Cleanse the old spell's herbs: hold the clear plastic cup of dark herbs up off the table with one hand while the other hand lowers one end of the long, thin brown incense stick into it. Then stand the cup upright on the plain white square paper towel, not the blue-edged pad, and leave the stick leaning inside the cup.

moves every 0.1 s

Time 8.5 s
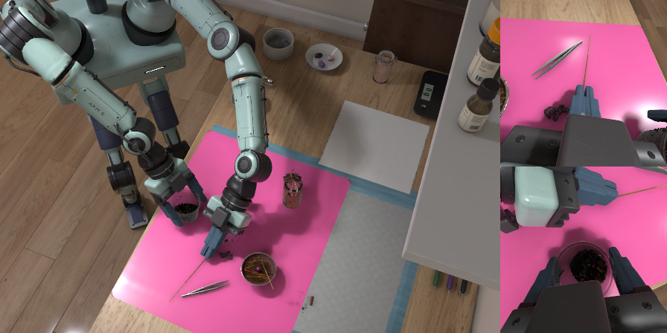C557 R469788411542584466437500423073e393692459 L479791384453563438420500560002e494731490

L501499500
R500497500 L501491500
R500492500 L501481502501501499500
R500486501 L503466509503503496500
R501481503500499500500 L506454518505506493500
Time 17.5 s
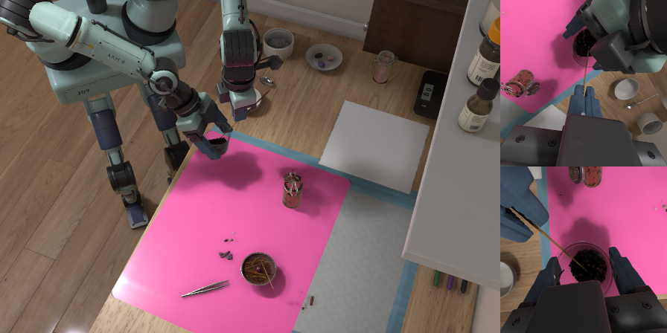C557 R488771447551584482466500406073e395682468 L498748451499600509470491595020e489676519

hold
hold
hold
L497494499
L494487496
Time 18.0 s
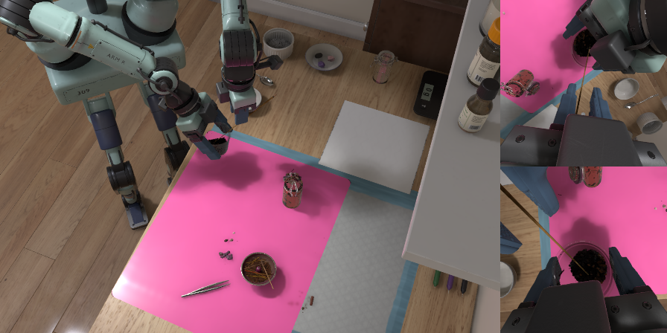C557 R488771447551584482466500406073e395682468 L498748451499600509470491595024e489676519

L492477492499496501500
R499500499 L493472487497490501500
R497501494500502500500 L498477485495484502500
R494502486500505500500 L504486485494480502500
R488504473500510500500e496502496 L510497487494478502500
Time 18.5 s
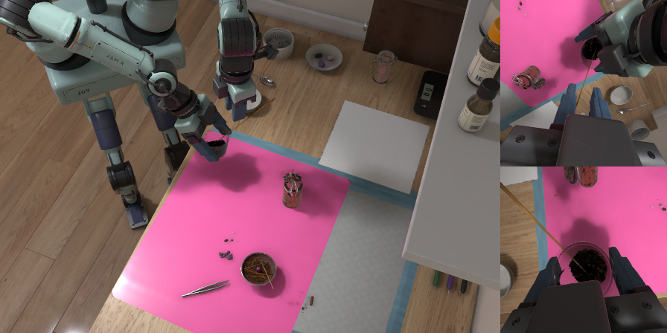C557 R487771445550584481464500407073e395682467 L497739446496600503455495589024e487676518

R483507461500515500500 L513502487493477502500
R478509450500519500500 L514505488493477502500
R475510445500522500500 L514505488493477502500
R474510442499523500500 L515505488493477502500
R473511441499524500500 L514505489493479502500
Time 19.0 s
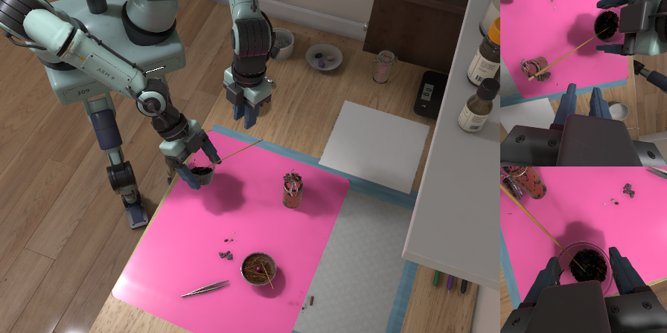C557 R478775426543584468441500420073e394684466 L502741441493599493430500571024e489677518

R473515442500523500500 L512505491494482502500
R474521446500521500500 L509504493496486502500
R480527459500516500500 L506502495
R488530476 L503501497
R495528490 L502500499499498500500
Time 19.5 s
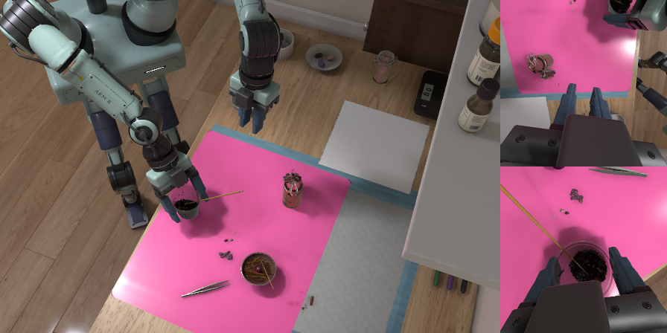C557 R470784409535584459424500435073e396689463 L505742439493599487420502560024e490677518

R499522497 L501500500
R500514499
hold
hold
hold
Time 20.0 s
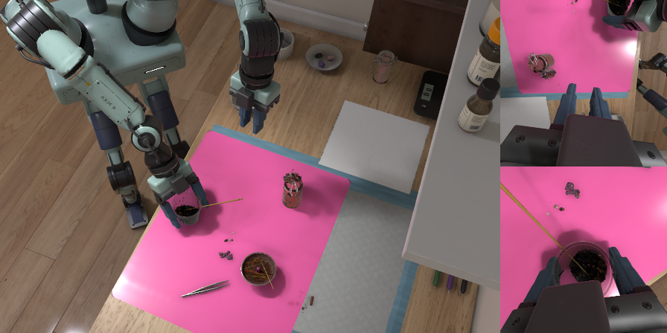C557 R470788408535584459423500436073e399691462 L505742439493599486419502559024e490677519

hold
hold
hold
hold
hold
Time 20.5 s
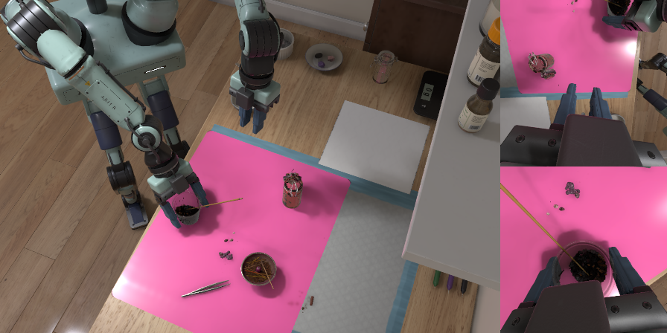C557 R470788408535584459423500436073e400691462 L505742439493599486419502559024e490677519

hold
hold
hold
hold
hold
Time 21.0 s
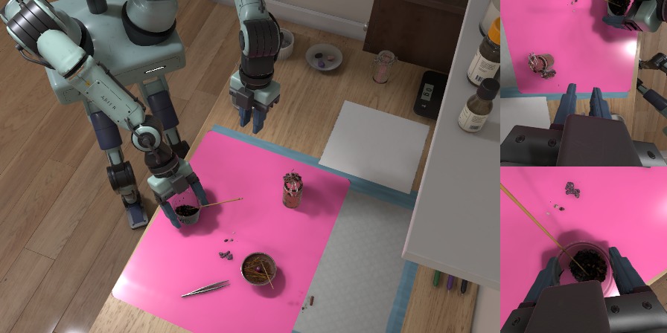C557 R470788408535584459423500436073e400691462 L505742439493599486419502559024e490677519

hold
hold
hold
hold
hold
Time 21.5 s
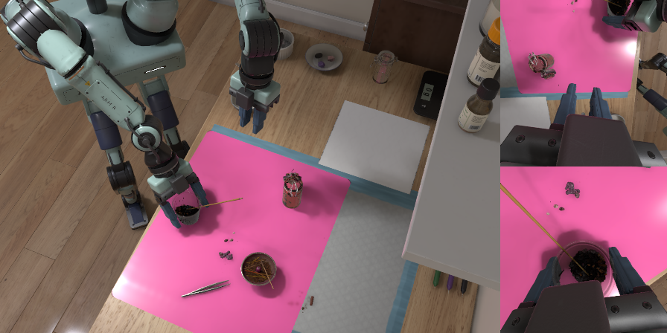C557 R470788408535584459423500436073e400691462 L505742439493599486419502559024e490677519

hold
hold
hold
hold
hold
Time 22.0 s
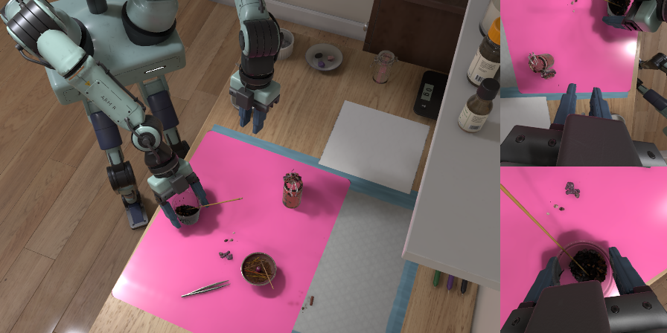C557 R470788408535584459423500436073e400691462 L505742439493599486419502559024e490677519

hold
hold
hold
hold
hold
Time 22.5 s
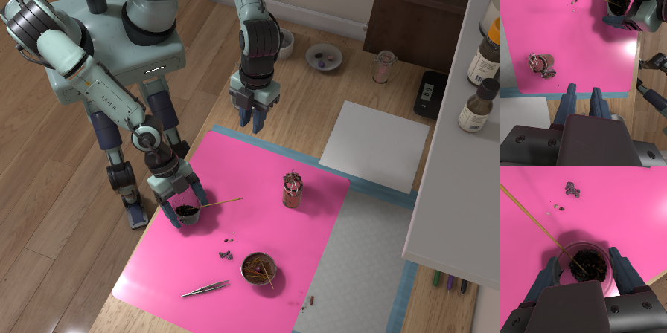C557 R470788408535584459423500436073e400691462 L505742439493599486419502559024e490677519

hold
hold
hold
hold
hold
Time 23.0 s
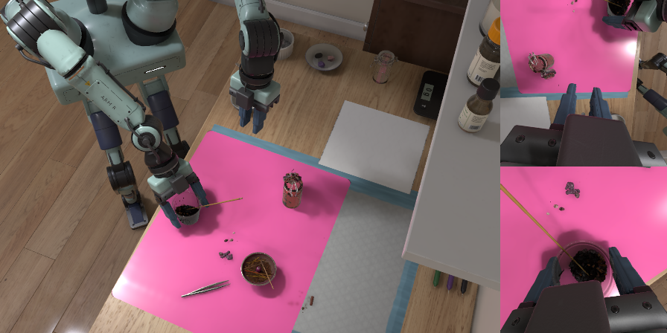C557 R470788408535584459423500436073e400691462 L505742439493599486419502559024e490677519

hold
hold
hold
hold
hold
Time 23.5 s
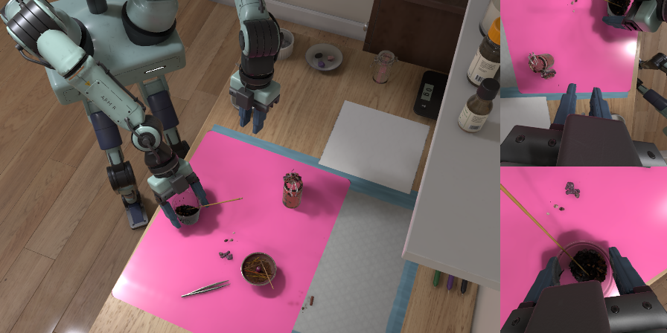C557 R470788408535584459423500436073e400691462 L505742439493599486419502559024e490677519

hold
hold
hold
hold
hold
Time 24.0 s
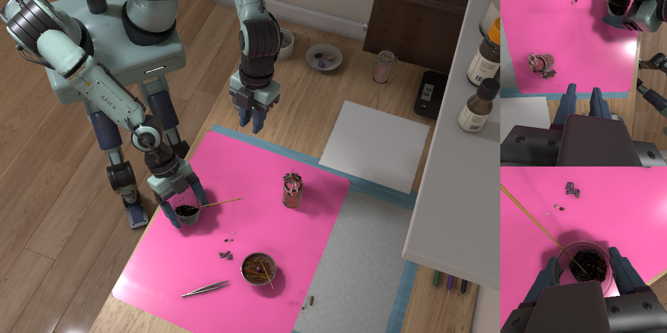C557 R470788408535584459423500436073e400691462 L505742439493599486419502559024e490677519

hold
hold
hold
hold
hold
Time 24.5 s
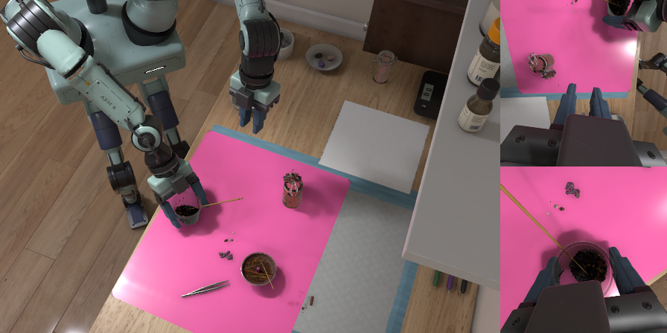C557 R470788408535584459423500436073e400691462 L505742439493599486419502559024e490677519

hold
hold
hold
hold
hold
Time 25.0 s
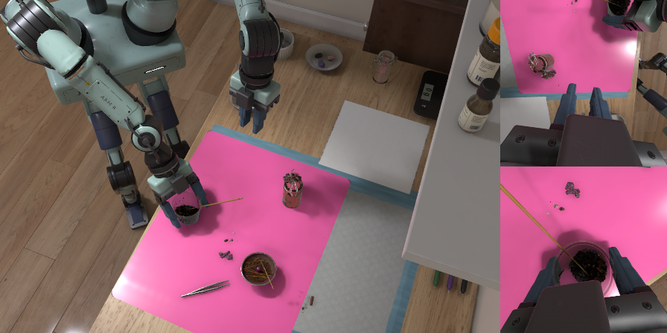C557 R470788408535584459423500436073e400691462 L505742439493599486419502559024e490677519

R500501500500500500518 L500500500500500500540
L500500500500500500540
L500500500500500500540
L500500500500500500538
hold
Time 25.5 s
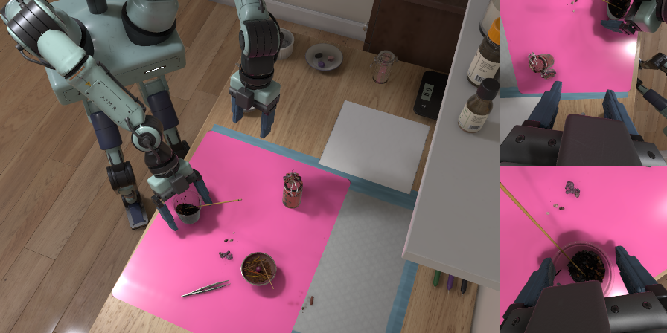C557 R470789408535584459423500436091e400691462 L505742439493599486419502559064e490677519

hold
hold
hold
hold
hold
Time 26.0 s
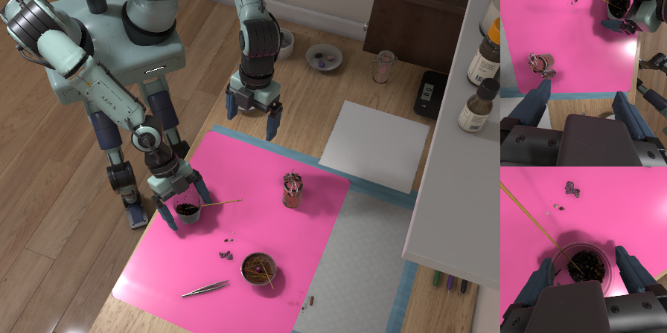C557 R470789408535584459423500436091e400691462 L505742439493599486419502559094e490677519

R499497501 L496501498500499500500
R497492503 L490501494499496500500
R494484507 L479504488498491501500
R490475512e483480507 L468507481496485501500
R483468516 L459512476494480502500
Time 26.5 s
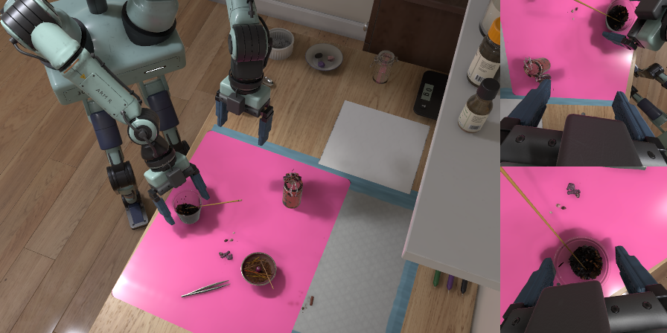C557 R468783411535584459423500436091e397688464 L499744435494598483414503550094e488676518

R475463516 L455517473493477502500
R465465514 L454522473492476503500
R456471509 L455527473492475503500
R449479505 L457532474492475503500
R445484501 L459537475492475503500
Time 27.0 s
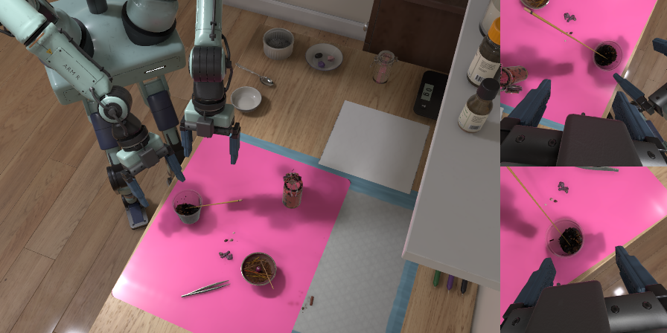C557 R453771415535584458424500436091e384676469 L481753425498596472402503519094e482676513

R445487499 L461541476492475503500
R449488499 L463542478493475503500
R456490499 L468540481493478502500
R466492499 L475532485495482502500
R477495500 L483523490496488501500
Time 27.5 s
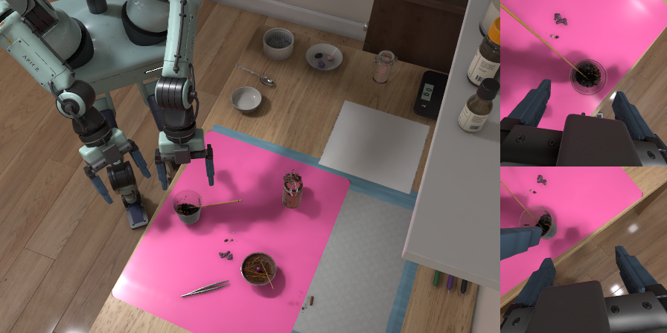C557 R435767415535584459423500436091e369670474 L468768417505593464401501489094e473678504

L490513494
R495499500
hold
hold
hold
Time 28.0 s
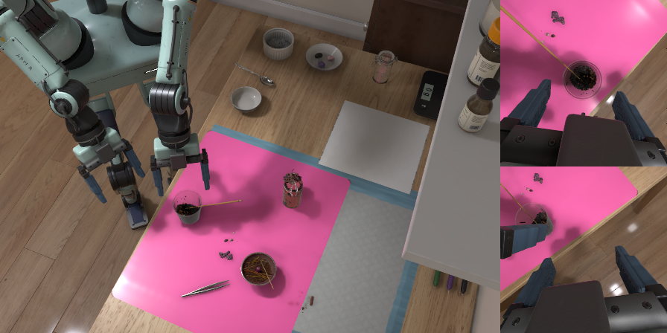C557 R432767415535584459423500436091e367669475 L467771416506593463401500485094e471679502

hold
hold
hold
hold
hold
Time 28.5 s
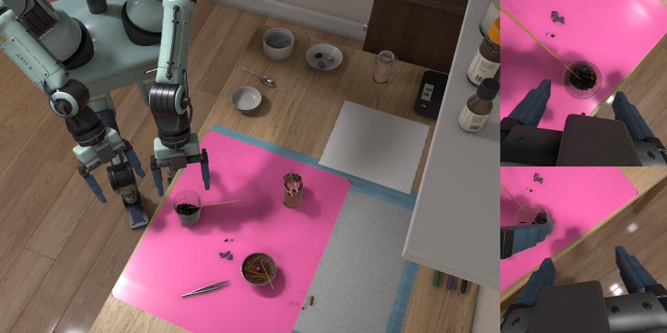C557 R432767415535584459423500436091e367669475 L467771416506593463401500485094e471679502

hold
hold
hold
hold
hold
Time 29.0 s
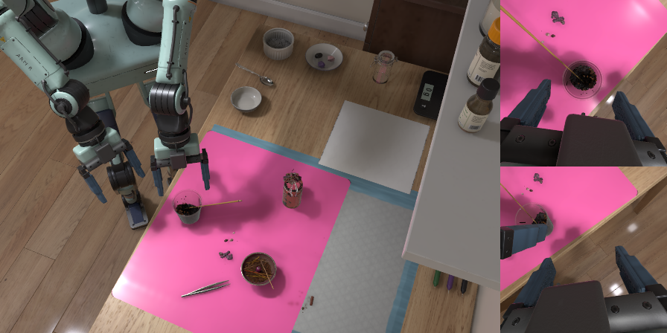C557 R432767415535584459423500436091e367669475 L467771416506593463401500485094e471679502

hold
hold
hold
hold
hold
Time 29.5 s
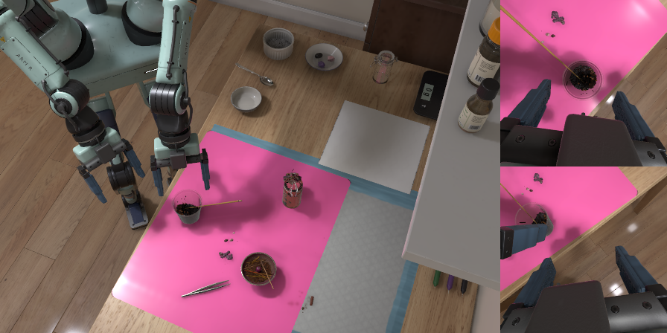C557 R432767415535584459423500436091e367669475 L467771416506593463401500485094e471679502

hold
hold
hold
hold
hold
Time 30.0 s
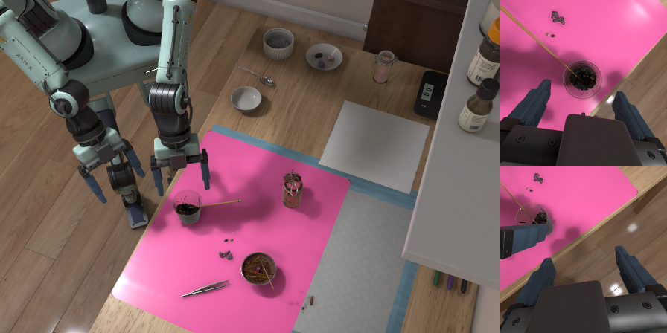C557 R432767415535584459423500436091e367669475 L467771416506593463401500485094e471679502

hold
hold
hold
hold
hold
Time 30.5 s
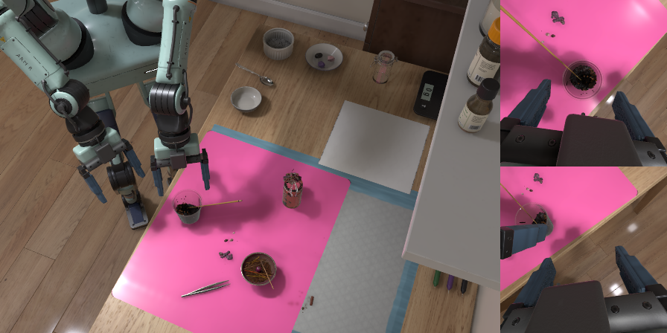C557 R432767415535584459423500436091e367669475 L467771416506593463401500485094e471679502

hold
hold
hold
hold
hold
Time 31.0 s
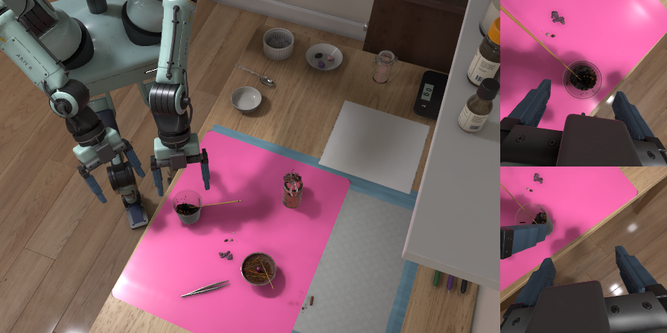C557 R432767415535584459423500436091e367669475 L467771416506593463401500485094e471679502

hold
hold
hold
hold
hold
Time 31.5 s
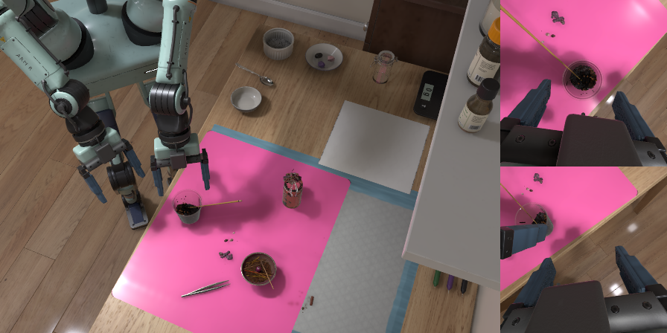C557 R432767415535584459423500436091e367669475 L467771416506593463401500485094e471679502

hold
L501507498500499500497
L502515496
L503525492
L504532490500500500496
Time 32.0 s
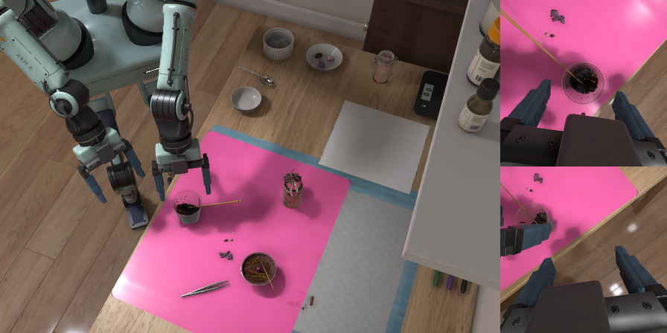C557 R433767415535584459423500436091e367669475 L467775414506593463401500485094e470681500

L503535488
L503534488
L502529489
L502524491
L501516494
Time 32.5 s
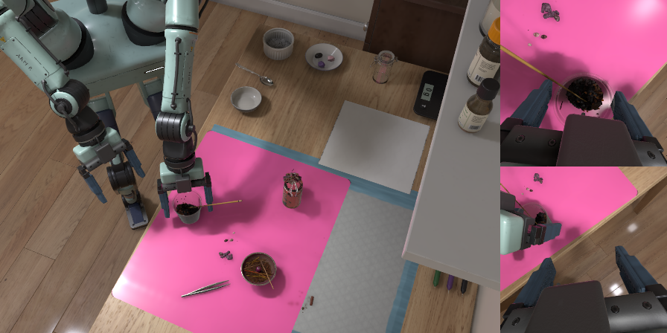C557 R433767415535584459423500436091e367669475 L468787410506593463401500485090e470689493

hold
hold
hold
hold
hold
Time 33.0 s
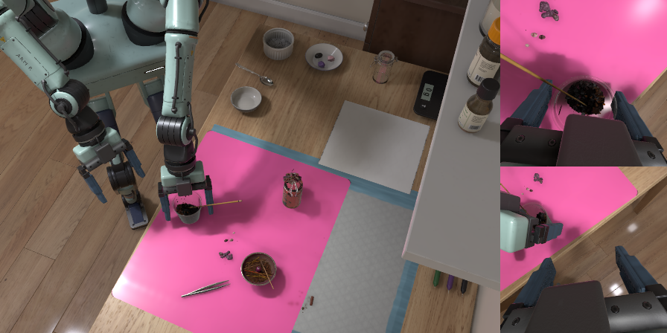C557 R433767415535584459423500436091e367669475 L468789410506593463401500485090e470691492

hold
hold
hold
hold
hold
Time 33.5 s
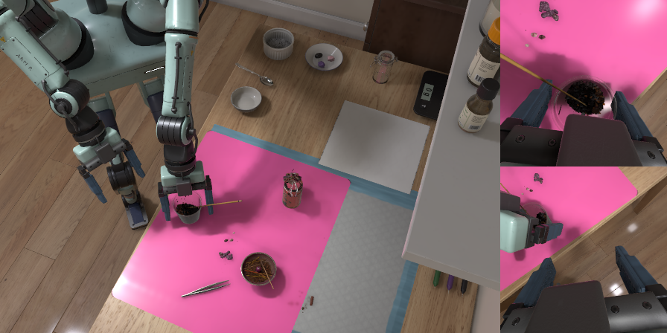C557 R433767415535584459423500436091e367669475 L468789410506593463401500485090e470691492

hold
hold
hold
hold
hold
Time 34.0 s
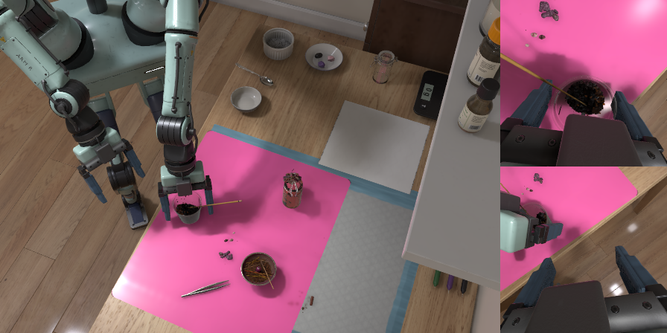C557 R433767415535584459423500436091e367669475 L468789410506593463401500485090e470691492

hold
hold
hold
hold
hold
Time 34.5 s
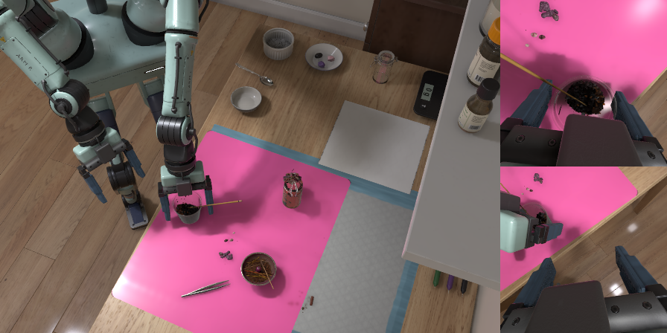C557 R433767415535584459423500436091e367669475 L468789410506593463401500485090e470691492

hold
L500500500500500500497
hold
L500500500500500500497
hold
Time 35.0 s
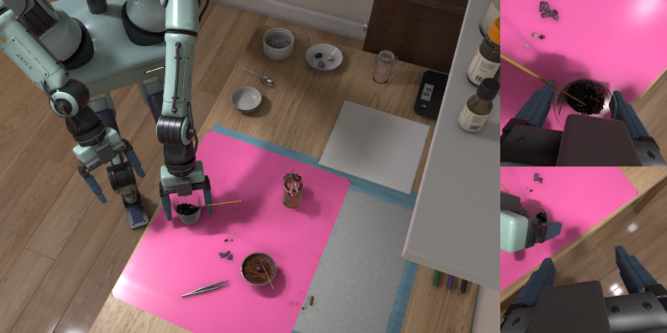C557 R433767415535584459423500436091e367669475 L468789410506593463401500485084e470691492

L500500500500500500497
hold
L500500500500500500497
hold
L500500500500500500497
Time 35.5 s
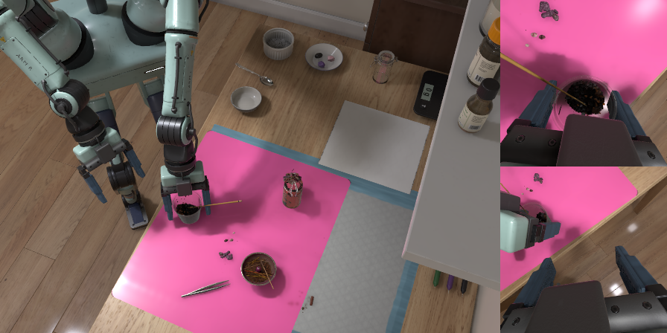C557 R433767415535584459423500436091e367669475 L468789410506593463401500485076e470691492

hold
L500500500500500500497
hold
L500497500
L501489500
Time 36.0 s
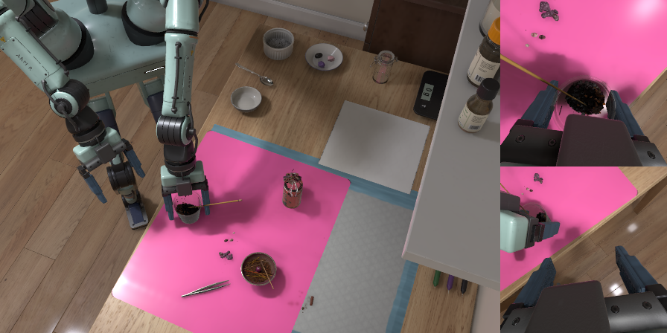C557 R433767415535584459423500436091e367669475 L468788410506593463401500485074e470691492

L505480503500499500497
L518473511500496500500
L533472521500492500500
L548479530500489500500
L558488536500487500500
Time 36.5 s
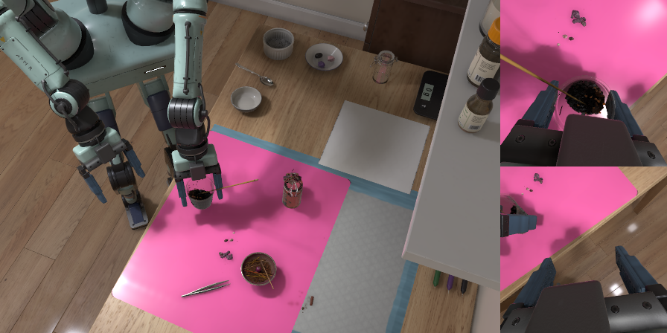C557 R432767415535584459423500436091e367669475 L478779416509593464403500477073e473684499

L562495539500486500500
L564497540500485500500
L565498540500485500500
L565498540500485500500e524492526
L566499540500485500500
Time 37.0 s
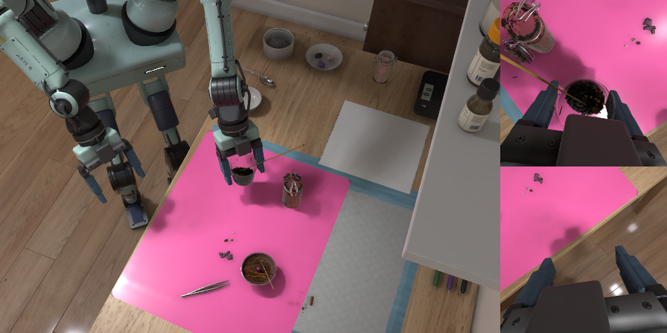C557 R432767415535584459423500436091e367669475 L504778431516593466409500458073e482679509

L566499538500485500500
L567499537500484500500
L567499536501484500500
L568499534501485500500
L569499532500485500500
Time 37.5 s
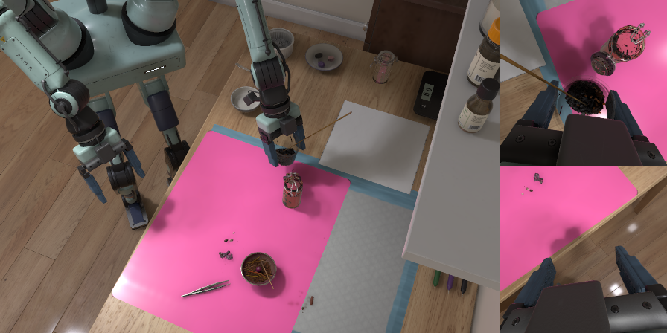C557 R432767415535584459423500436091e367669475 L527778443522593470419500442073e491679516

L570499531500485500500
L571500529500485500500
L571501526500485500500
L572501524500485499500
L572502523500485499500
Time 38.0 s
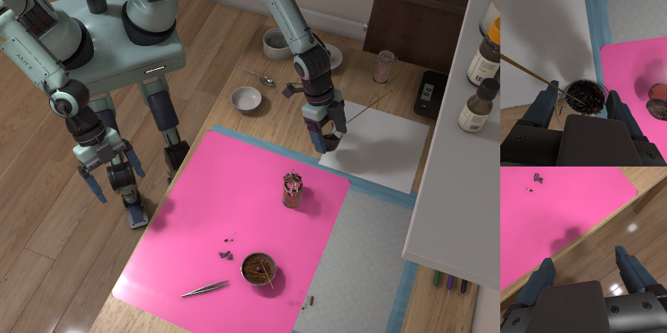C557 R433767415535584459423500436091e367669475 L558778455528593475434500425073e499685519

L573502523500485499500
L571506522500485500500
L565512520500486500500
L547522514
L528529509500494499500
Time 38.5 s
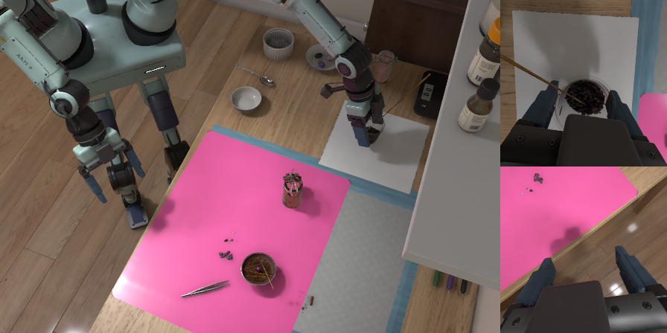C557 R433767415535584459423500436091e367669475 L582781462531593481447500415073e509700518

L512528504
L505521502
L501512500
L500506500
hold
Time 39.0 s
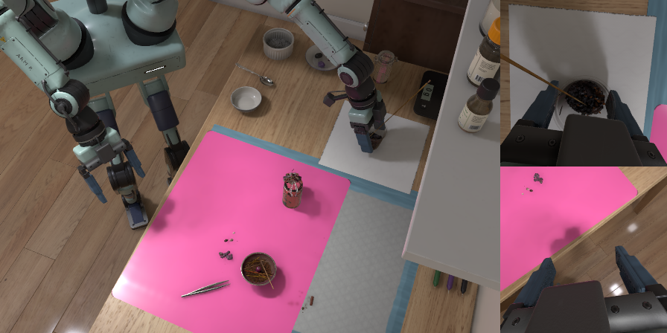C557 R433767415535584459423500436091e367669475 L585789463533593482450501414073e511705516

hold
hold
hold
hold
hold
